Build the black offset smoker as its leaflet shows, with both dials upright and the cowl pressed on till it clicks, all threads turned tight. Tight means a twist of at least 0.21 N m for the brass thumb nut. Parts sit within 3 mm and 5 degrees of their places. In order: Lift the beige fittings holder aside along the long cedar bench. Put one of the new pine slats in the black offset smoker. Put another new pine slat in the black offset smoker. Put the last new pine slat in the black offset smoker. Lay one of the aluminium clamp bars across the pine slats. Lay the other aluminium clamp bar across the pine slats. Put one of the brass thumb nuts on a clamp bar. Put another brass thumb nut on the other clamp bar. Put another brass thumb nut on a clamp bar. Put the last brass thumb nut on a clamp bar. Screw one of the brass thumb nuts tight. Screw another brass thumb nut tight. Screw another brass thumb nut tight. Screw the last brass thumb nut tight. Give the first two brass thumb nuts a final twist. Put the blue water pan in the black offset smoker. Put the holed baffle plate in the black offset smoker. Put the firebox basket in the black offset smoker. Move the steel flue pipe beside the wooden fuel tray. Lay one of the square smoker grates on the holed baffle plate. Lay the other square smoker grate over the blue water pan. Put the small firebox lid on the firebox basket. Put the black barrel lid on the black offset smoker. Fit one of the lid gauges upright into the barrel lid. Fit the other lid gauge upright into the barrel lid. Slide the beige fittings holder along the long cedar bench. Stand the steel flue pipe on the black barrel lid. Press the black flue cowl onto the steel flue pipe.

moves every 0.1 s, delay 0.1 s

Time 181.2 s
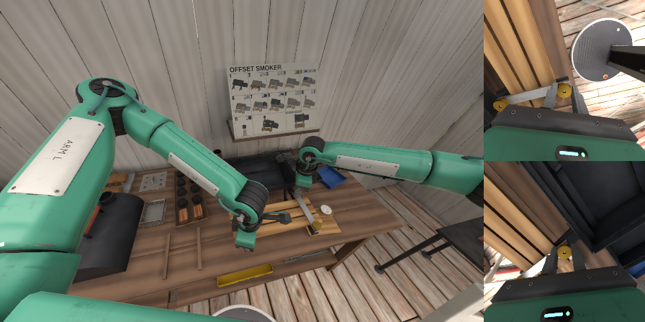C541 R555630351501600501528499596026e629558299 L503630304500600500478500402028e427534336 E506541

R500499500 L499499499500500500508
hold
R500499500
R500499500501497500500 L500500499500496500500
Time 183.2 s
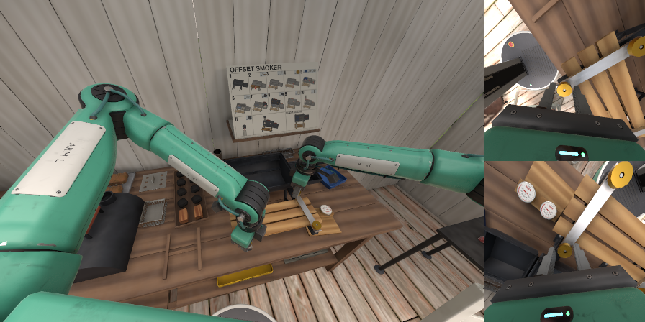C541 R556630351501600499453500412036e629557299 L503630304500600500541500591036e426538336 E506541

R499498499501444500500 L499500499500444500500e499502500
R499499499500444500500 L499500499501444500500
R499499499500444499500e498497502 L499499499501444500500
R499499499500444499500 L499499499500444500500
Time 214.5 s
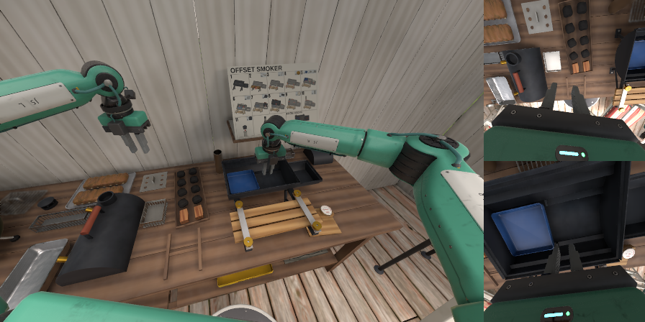C541 R530620371502600501598498519019e602558317 L414583357501600499600499497030e353535287 E506541

R538467474499502500500 L478539526501495501500
R538467474499502500500 L478539526501495500500
R538467475499502500500e533482475 L478539526501495500500e505509511
R537467475499502500500 L478539526501495500500e506508512
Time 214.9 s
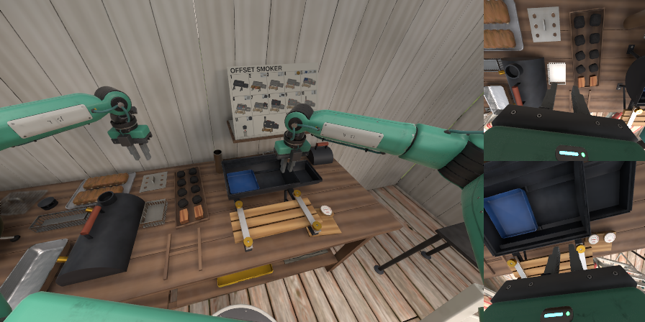C541 R545606361501600501599499516019e619551308 L404600368500600499600500505030e353541290 E506541

R538467474500502500500 L478539526501495500500e508509515
R538467474500502500500 L479539526501495500500
R538467474499502500500 L479539526501495500500
R538467475499502499500 L479539526501495501500
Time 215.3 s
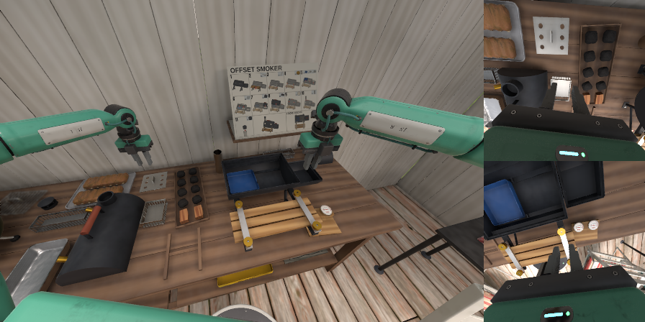C541 R561592350501600501599499514019e633544295 L394617380500600500599500512030e355545295 E506541

R538467475499502499500 L478539526501495501500
R537467475499502500500 L479538526501495500500
R537467475499502500500 L479538526501495500500
R537467474500502500500e518492467 L480537526501495500500e522519526
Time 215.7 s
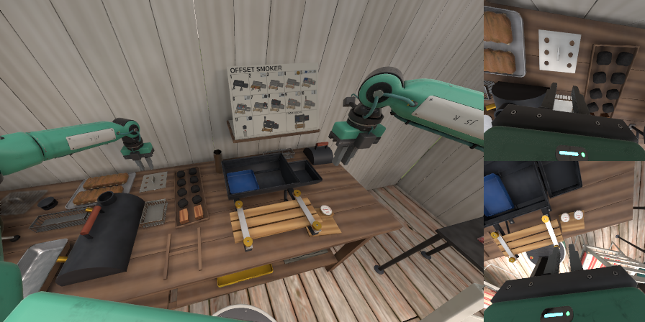C541 R576578339501600500599499511019e643540281 L384635391500600500598500520030e361552303 E506541

R537467475500502500500 L482533523501496500500e523518524
R536468476500502499500 L486525518501497500500
R532472478499502499500 L492515511501498500500
R525477482 L498506504
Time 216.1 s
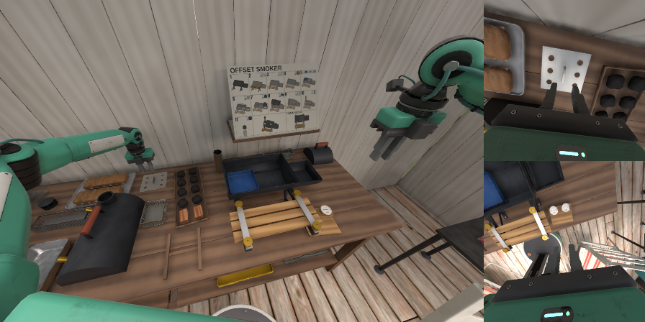C541 R591565329501600501600498508019e651538266 L376648400500600500597500525030e369559312 E506541

R516485488 L500500500
hold
hold
R500500500
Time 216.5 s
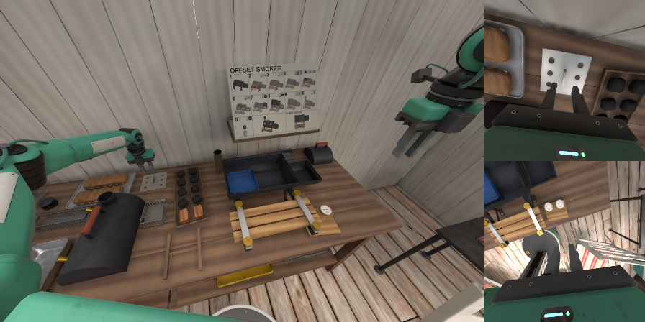C541 R597560325501600500600499507019e653538260 L376649401500600500597500525030e370561314 E506541

hold
hold
L499512499500499500500
L499526499
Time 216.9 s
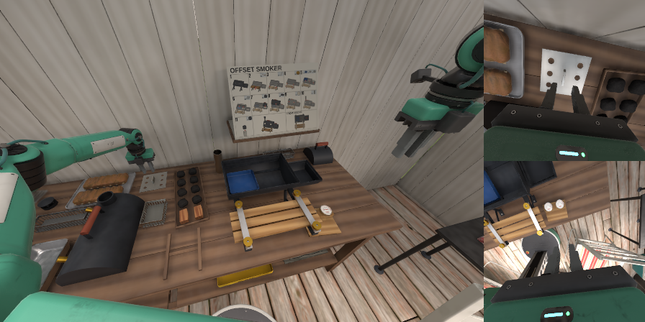C541 R597560325502600500600498507019e653538260 L376649401500600501597500525030e370561313 E506541

L499533500
L499531500
L500525499
L501517498
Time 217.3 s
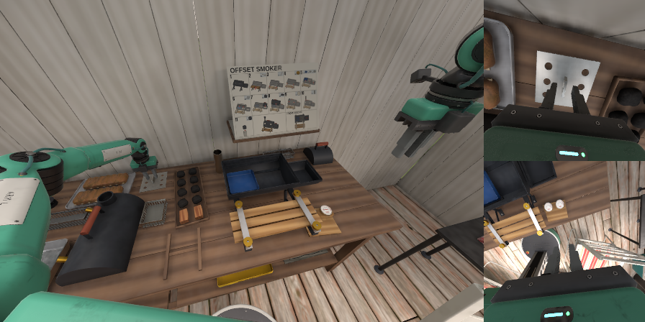C541 R597560325502600500600498507019e653538260 L375663401500600500597500526030e374568316 E506541

L500507498
L500501499
L500499499
L501499499500500500470
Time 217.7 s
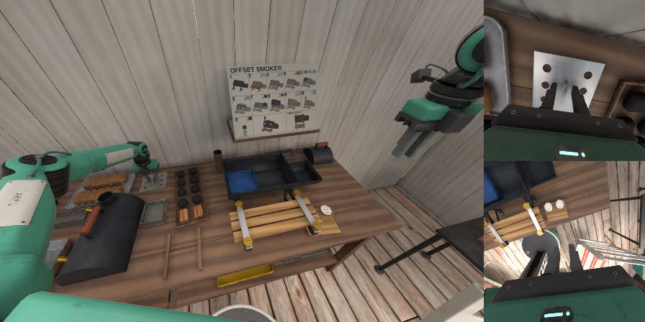C541 R597560325502600500600498507019e653538260 L375667401500600500597500526030e375571317 E506541

hold
hold
hold
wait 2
L502484498
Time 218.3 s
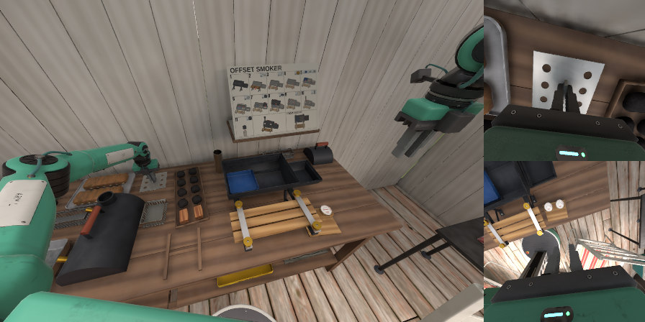C541 R597560325502600500600498507019e653538260 L375667401500600500597500526006e375571317 E506541

L505469498
L513456498
Re499499502 L521450496e495472498
L527449496
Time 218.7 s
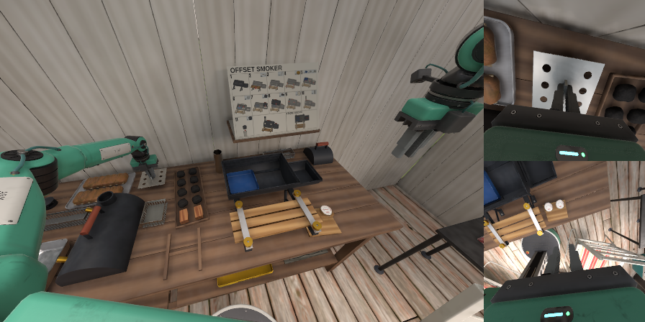C541 R597560325502600500600498507019e653538260 L378657400500600500597500526006e372565314 E506541

L530451496
L532454496
L533455495
L537459492499500500500
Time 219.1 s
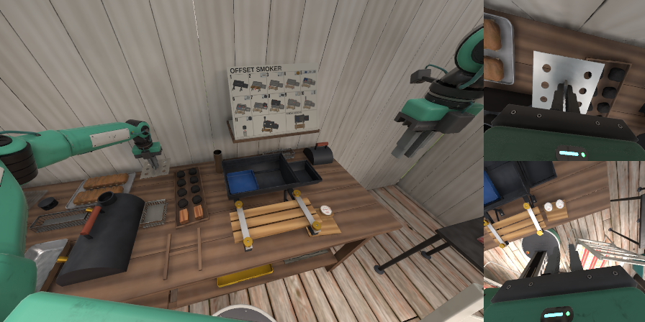C541 R597560325502600500600498507019e653538260 L390637399500600500597500526006e369553312 E506541

L542464490
L546473488500501500500e509485506
L549482485e511487508
L551490483e513491510
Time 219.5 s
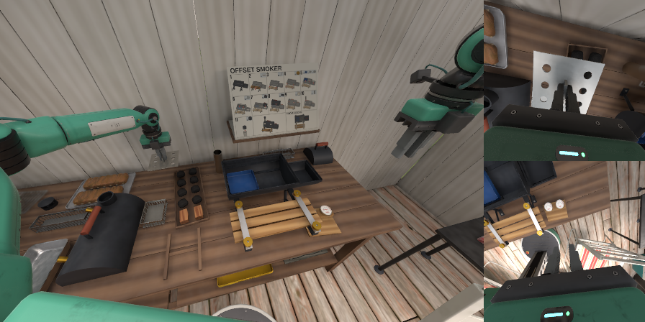C541 R597560325502600500600498507019e653538260 L408622396500600500597500526006e371546313 E506541

L551495482e514495511
L551497481e516495512
L551498481e518495513
L551497481500501500500e521495515
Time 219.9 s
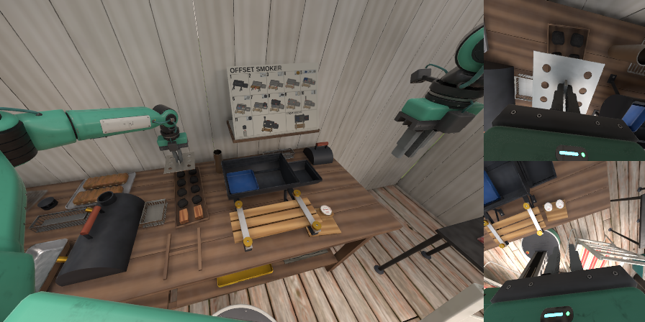C541 R597560325502600500600498507019e653538260 L430620388500600500597500525006e375542316 E506541

L551498481e523497516
L551498481e525497516
L551498482e529496517
L552497485e531497517
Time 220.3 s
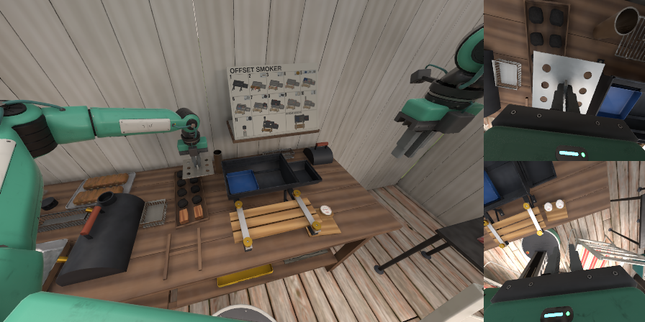C541 R597560325502600500600498507019e653538260 L452620381499600500597501525006e384540322 E506541

L552497488e535499518
L552498492e541500519
L553497497e544500518
L553497502e547503517
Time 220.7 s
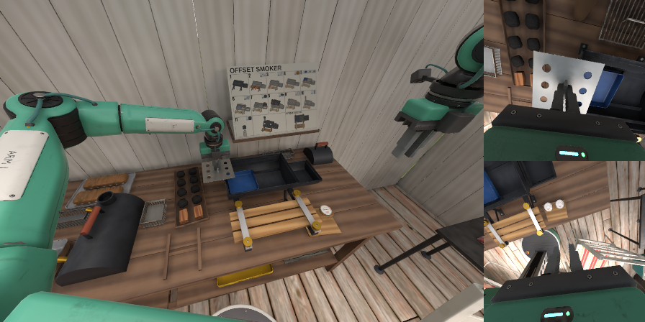C541 R597560325502600500600498507019e653538260 L474620376499600500597501525006e399539330 E506541

L553498505500501499500e548505515
L553498506e550507513
L552497507e553507511
L552497507
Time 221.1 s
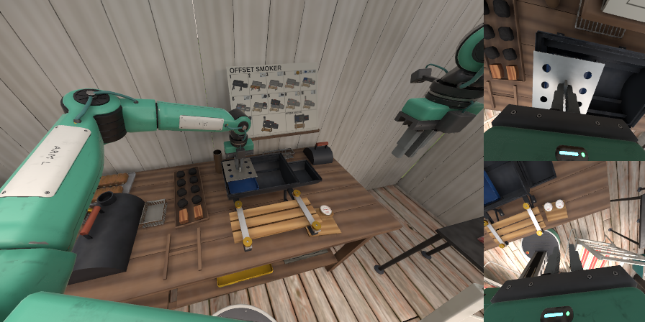C541 R597560325502600500600498507019e653538260 L498620378500600499597501524006e419540336 E506541

L552497507
L551497507501501500500
L547497507
L539498506
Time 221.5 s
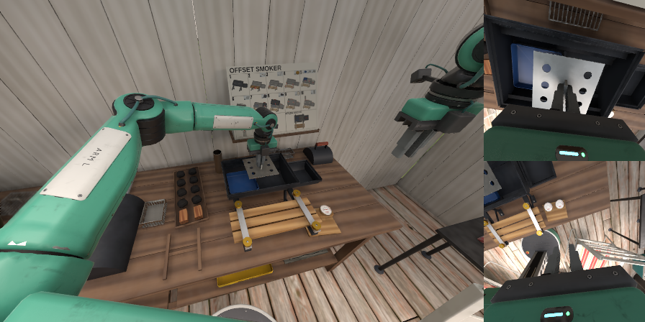C541 R597560325502600500600498507019e652538260 L523619382499600500597501523006e447545338 E506541

L528497504
L514497502
hold
hold
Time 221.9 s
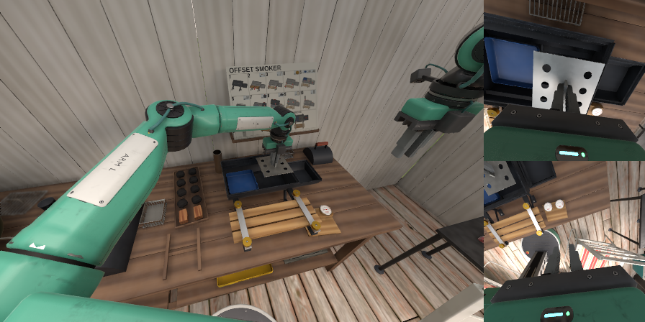C541 R596560325502600500600498507019e652538260 L533619384499600500597501523006e455547337 E506541

hold
hold
hold
L498498499
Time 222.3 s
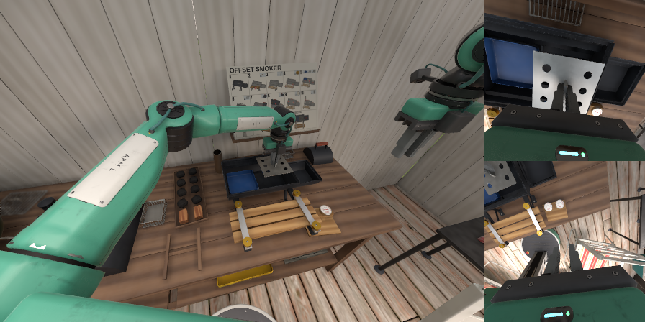C541 R597560325502600500600498507019e652538260 L533619384499600500597501523006e455547337 E506541

hold
hold
hold
hold
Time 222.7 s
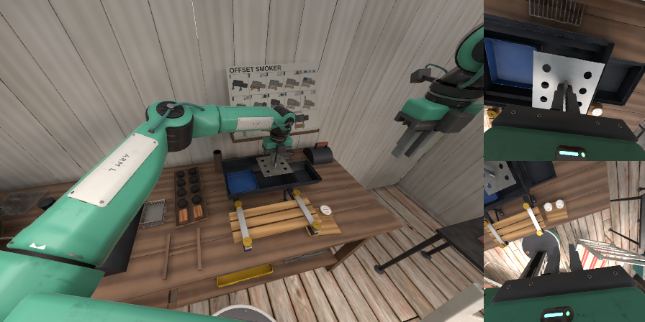C541 R597560325502600500600498507019e652538260 L533619384499600500597501523006e455547337 E506541

L498512499
L498528499500500499500
L499539499
L499540499
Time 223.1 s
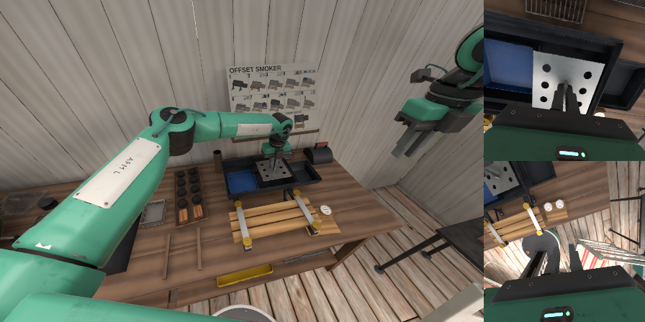C541 R597560325502600500600498507019e652538260 L533628385500600500597500523006e455550337 E506541

L499532498e507519499
L498521499e505512498
L499512499
L499508499
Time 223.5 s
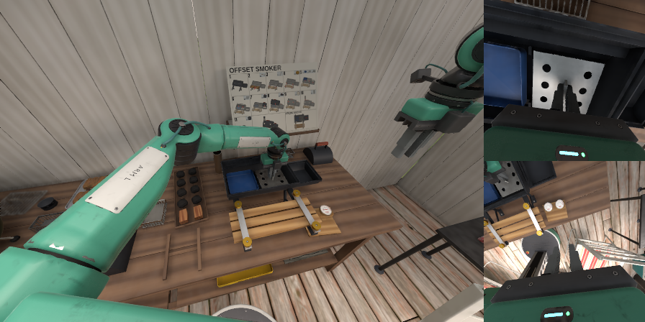C541 R597560325502600500600498507019e652538260 L533641385500600500597500523006e457558337 E506541

hold
L499499499
hold
hold
L498499498500500499516
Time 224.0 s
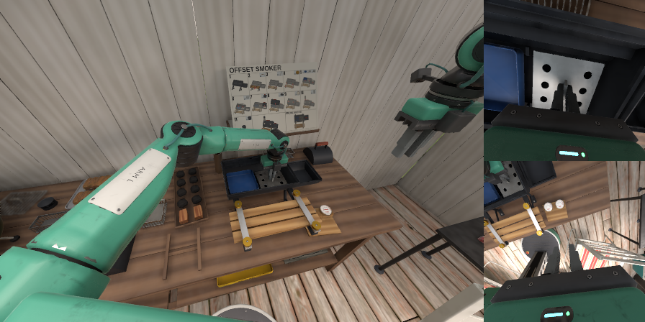C541 R597560325502600500600498507019e652538260 L533643385500600500597500523006e458560337 E506541

hold
hold
hold
L499491499
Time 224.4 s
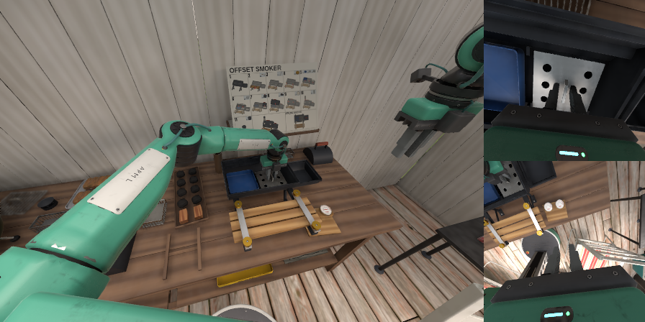C541 R597560325502600500600498507019e652538260 L533643385501600500597499523022e457560337 E506541

L498476499
L492462498
L483454495
L472454492500500500540
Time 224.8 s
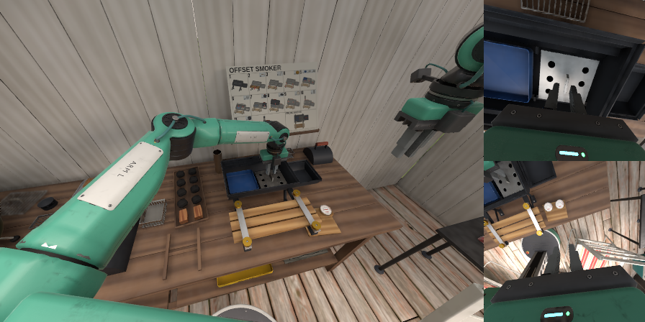C541 R597560325501600500600499507019e652538260 L531632384501600500597499523022e454554337 E506541

L462461490500500500540
L454472488500500500540e454475499
L449482487500500500540
L446490486499500501539
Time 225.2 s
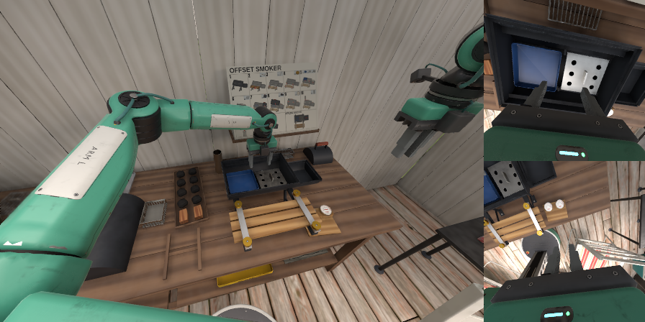C541 R597560325502600500600499507019e652538260 L515617380501600501597499523079e437542338 E506541

L444497485
L444499485
L444500485
L445499486e452496484
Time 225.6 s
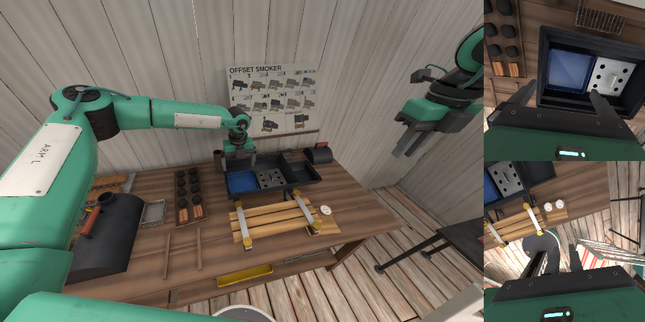C541 R597560325501600500600499507019e653538260 L492616374500600500597499523109e414537334 E506541

L445500486e453496481
L445500485500501500500e453499479
L445499485e453501476
L445499486e456502474
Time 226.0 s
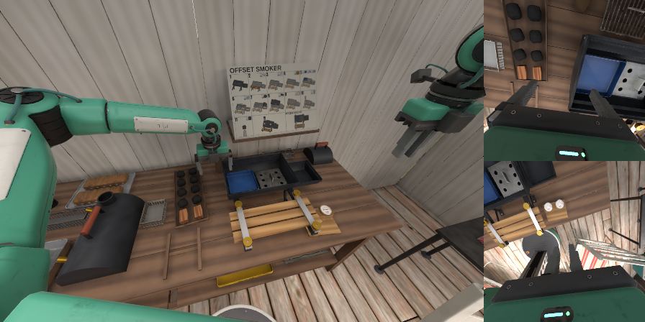C541 R597560325501600500600499507019e653538260 L468616368501600501598499522109e392536326 E506541

L445500486e458504472
L445499486e460504470
L445499485
L446500485
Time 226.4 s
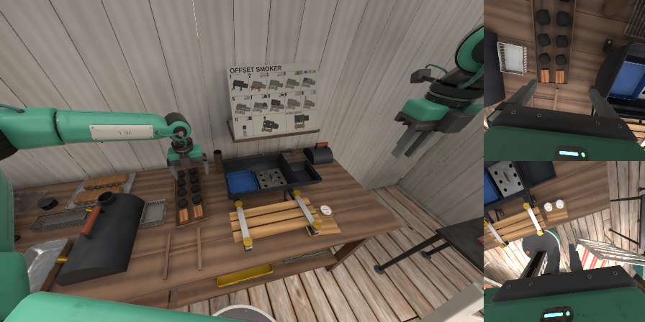C541 R597560325502600500600498507019e653538260 L445616362501600501598499522109e373537313 E506541

L446503486
L448509487
L450517487e474512467
L454526487
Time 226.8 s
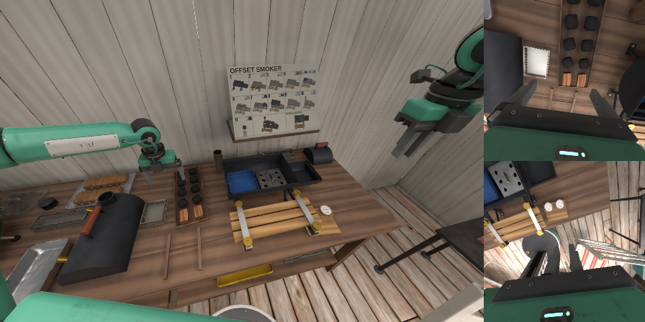C541 R597560325502600500600498507019e653538261 L423619357501600501598499522109e357542297 E506541

L460534489
L465540490
L469542491
L474538493e494518491
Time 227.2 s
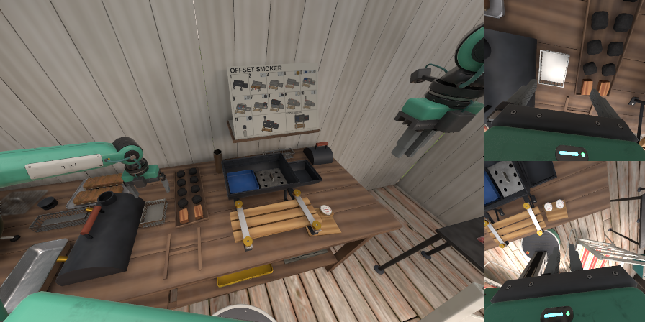C541 R597560326502600500600498507019e653538261 L406634352501600500598499522109e349549286 E506541

L479530494e495515492
L486518496
L494507497
L500500499
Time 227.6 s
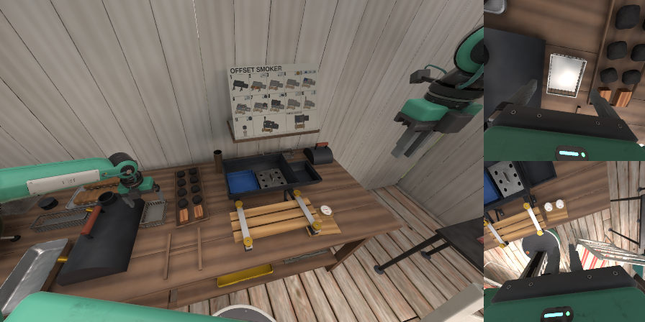C541 R597560326502600500600498507019e653538261 L398646350501600500598499522109e346555282 E506541

hold
hold
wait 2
L501499499
L502499499
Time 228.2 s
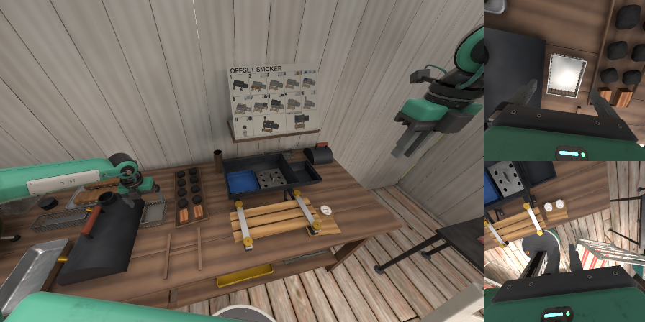C541 R597560326502600500600498507019e653538261 L398646350500600500598500522109e346555281 E506541

hold
hold
hold
Re499504502 L500513499500501500495e502508505
L500526500e504510509
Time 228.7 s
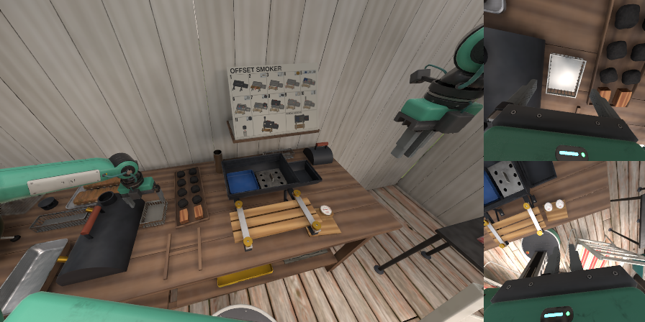C541 R597560326502600500600498507019e653538261 L398646350500600500598500522109e346555282 E506541

L500533499499500501500
L500531500
L500526499500500500500
L500517499
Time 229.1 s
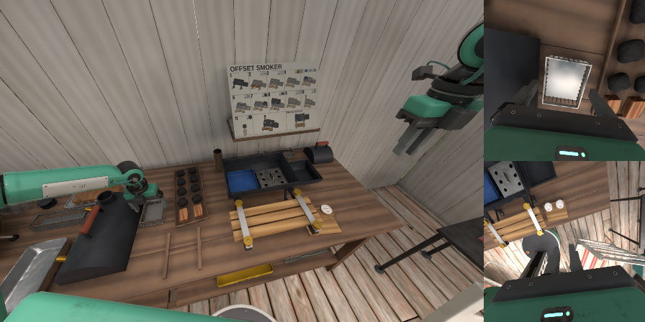C541 R597559326502600500600498507019e653538261 L398657350500600499598501521104e349558286 E506541

L501508499
hold
L500499499
L499499499500500500460
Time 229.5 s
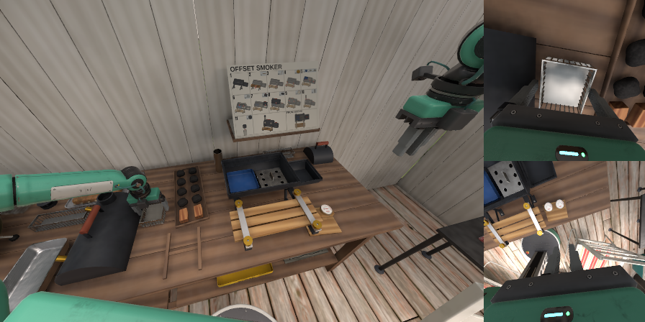C541 R597559325502600500600498507019e653538261 L398662351500600500598500521104e350559288 E506541

L500499499500500500460
L500499499500500500460
L500499499500500500490
L500499499500500500490
L500499499500500500490
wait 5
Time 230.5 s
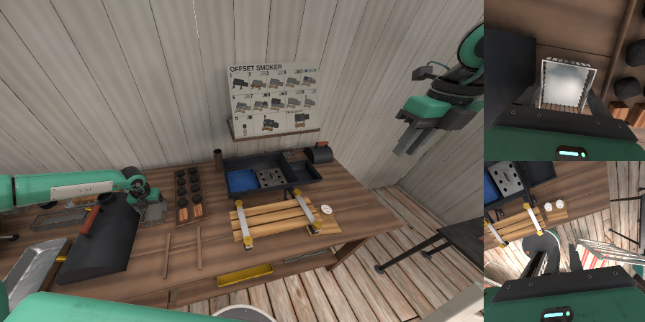C541 R597559326502600500600498507019e653538261 L398662350500600500598500521089e349559288 E506541

L500486499
L500472499
L500460499
L501454499e495488489
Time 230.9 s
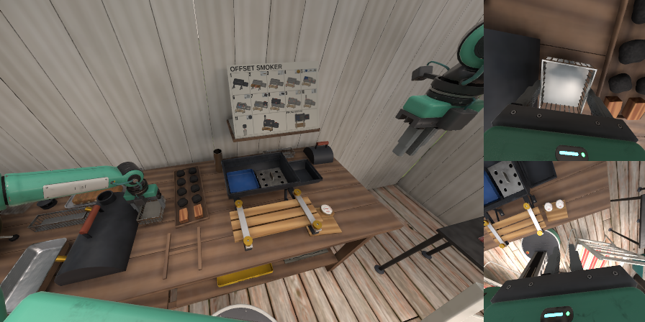C541 R597559325502600500600498507019e653538261 L398655350500600499598500521089e348558285 E506541

L500450500e496487490
L500450499
L500451499
L500450500
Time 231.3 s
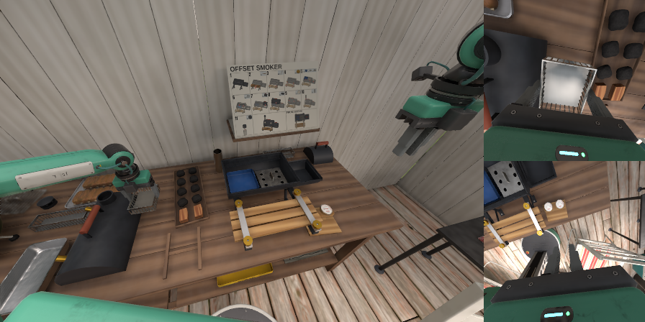C541 R597559326502600500600498507019e653538261 L398634350500600500598500521089e345554280 E506541

L500452499
L501455499
L500464499
L500473499
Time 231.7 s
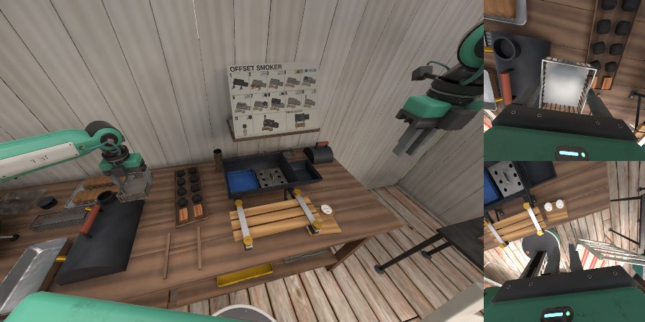C541 R597559326502600500600498507019e653538261 L398614351500600500598500521089e344551276 E506541

L500486499
L500495499
hold
hold
B500500496
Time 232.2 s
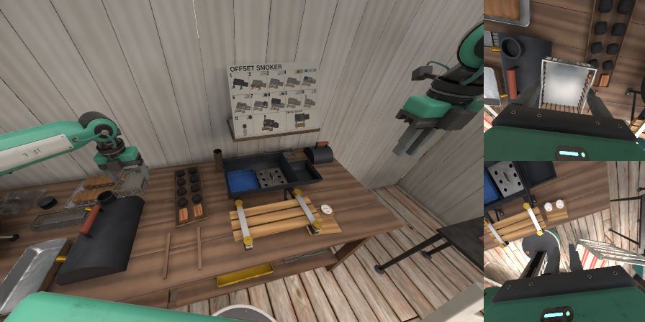C541 R597559326502600500600498507019e653538261 L398610350500600499598500521089e344550275 E506541

B500500485
B500500469
B500500453
L502498499500500501500 B500500442
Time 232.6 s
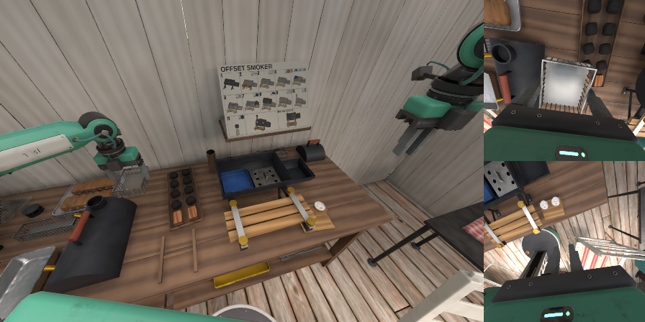C541 R597559326502600500600498507019e653538264 L398610350501600499598500521089e343550273 E506541

B500500434
B500500431
B500500431
B500500437
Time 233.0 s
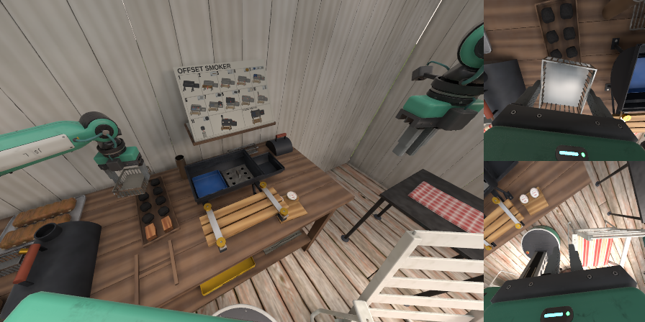C541 R597559325502600500600498507019e652538265 L398610350500600499598501521089e342550272 E506541

B500500446
B500500459
B500500475
B500500490
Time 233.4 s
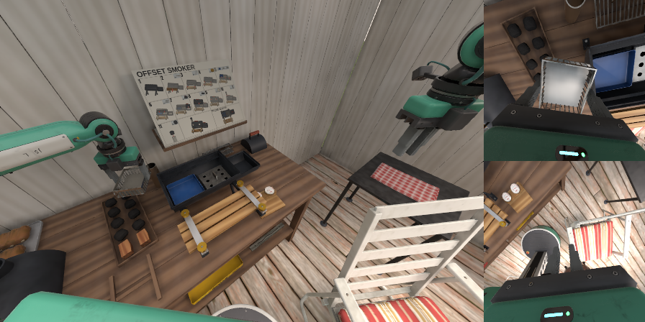C541 R597559326501600500600499507019e652538262 L398610350499600499598501521089e343550274 E506541

hold
hold
hold
hold
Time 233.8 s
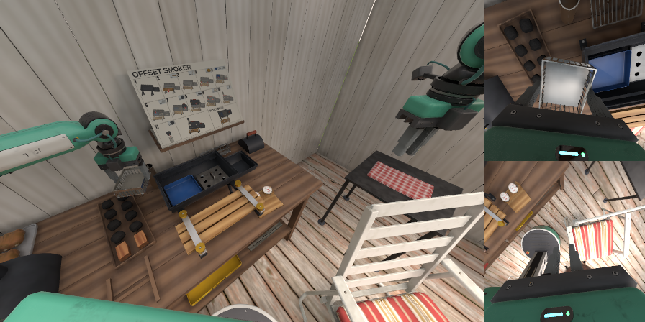C541 R597559326502600500600498507019e653538261 L398610350500600499598500521089e344550276 E506541

L514499507500493500500
L528499515500485500500
L540500523500479500500
L546500527500476500500
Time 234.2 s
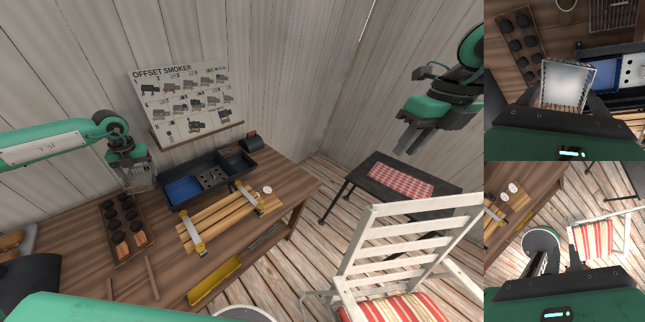C541 R597559326502600500600498507019e653538261 L406610355500600499593501536089e347548282 E506541

L549499528501474500500e532485547
L549499527501474500500
L548499527501474500500
L548500527500474500500
